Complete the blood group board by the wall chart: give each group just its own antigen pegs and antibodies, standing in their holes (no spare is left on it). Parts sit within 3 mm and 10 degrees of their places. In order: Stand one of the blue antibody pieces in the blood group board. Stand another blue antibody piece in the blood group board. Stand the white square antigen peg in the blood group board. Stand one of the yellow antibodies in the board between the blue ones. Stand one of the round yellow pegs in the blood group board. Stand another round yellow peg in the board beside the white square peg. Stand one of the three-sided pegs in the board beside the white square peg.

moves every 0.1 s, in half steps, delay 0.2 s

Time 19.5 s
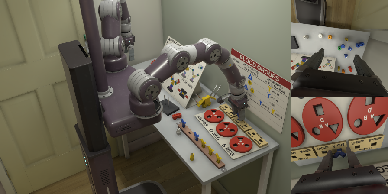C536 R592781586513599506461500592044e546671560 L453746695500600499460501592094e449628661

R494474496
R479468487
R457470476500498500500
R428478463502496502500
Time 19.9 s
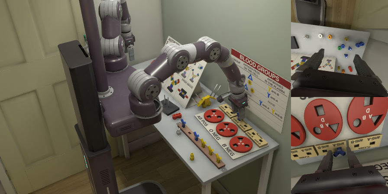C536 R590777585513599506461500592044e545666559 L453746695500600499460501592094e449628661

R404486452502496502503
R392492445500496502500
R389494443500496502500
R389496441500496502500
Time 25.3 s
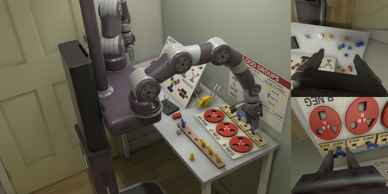C536 R603775559512599505461500592038e553665543 L453746695500600499460501592094e449628661

hold
hold
hold
hold
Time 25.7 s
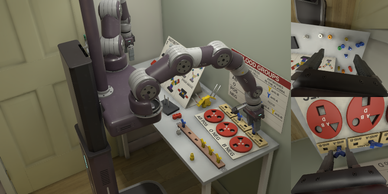C536 R604777559513599505461500592038e554666543 L453746695500600499460501592094e449628661

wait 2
R498502498
R498504498500502500500
R498504498
R498504498
R498506498
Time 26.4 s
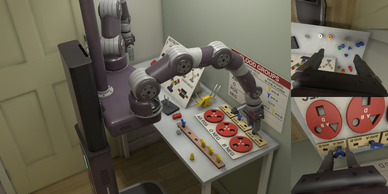C536 R603777559513599505462500593038e554667543 L453746695500600499460501592094e449628661

R498508498
R500512498
R498514498
R498510498
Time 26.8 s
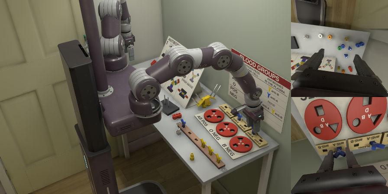C536 R603780559513599505462500593038e554669543 L453746695500600499460501592094e449628661

hold
R498502498
hold
hold
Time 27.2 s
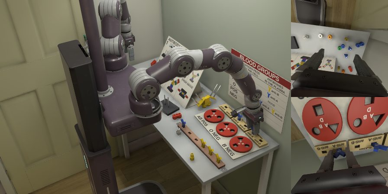C536 R603781559513599505462500593038e554670543 L453746695500600499460501592094e449628661

hold
R498500498500500500510
R498500498500500500506
hold
hold
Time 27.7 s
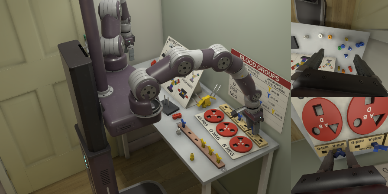C536 R603781559513599505462500593044e554670543 L453746695500600499460501592094e449628661

hold
hold
hold
R500486500
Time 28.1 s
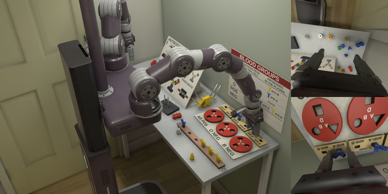C536 R603781559513599505462500593044e554670543 L453746695500600499460501592094e449628661

R496474500
R478470501
R454472506500500502500
R425478511498500504500
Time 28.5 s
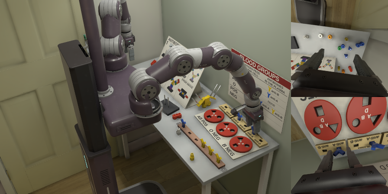C536 R600777559513599505462500593044e553666543 L453746695500600499460501592094e449628661

R399486515498500506484
R385494519500500506500
R379498520500500506500
R377498520500500508500
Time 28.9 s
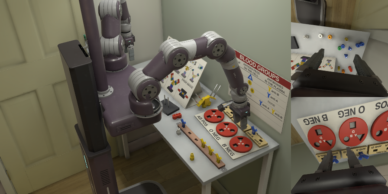C536 R582774562510599504462500593028e546655548 L453746695500600499460501592094e449628661

R377498518500498508500
R377498518500498508500
R375498518498500508500e460482550 Le500500498
R375498518498500508500
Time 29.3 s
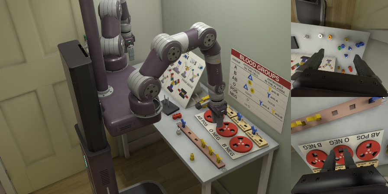C536 R552774567505600503462499592028e537650555 L453746695500600499460501592094e449628661

R379500520498500506500
R387504521498500506500
R395508517498500506500
R419520510
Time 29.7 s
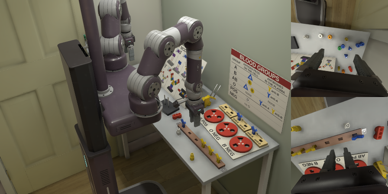C536 R529774571502600501462500592028e524648566 L453746695500600499460501592094e449628661

R446530505500500504500
R472528503
R492518502
hold
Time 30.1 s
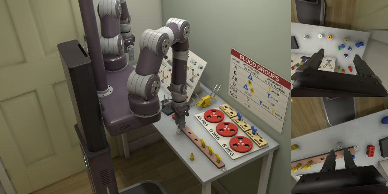C536 R517780573500600500462500593028e517653573 L453746695500600499460501592094e449628661

R500502498
hold
hold
hold
